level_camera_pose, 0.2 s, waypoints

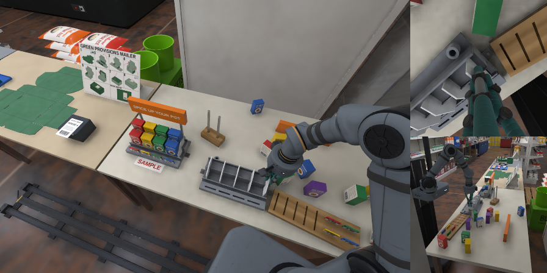R 266 711 304, 0 100 2, 95 1 -33, 9. Base. Camera 817, 0 81 59, 100 0 0
R566678326500600502595501467009 B500500500

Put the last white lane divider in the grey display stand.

R566679326500600500594500467007
